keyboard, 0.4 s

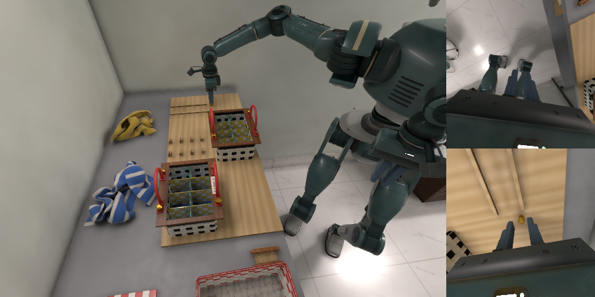R -57 567 883, 0 100 0, -13 0 99, 28. L 375 411 300, 0 100 0, -86 0 52, 14. Base. Camera 614, 0 72 70, 100 0 0

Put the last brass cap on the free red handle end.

R> f13 w1 e1
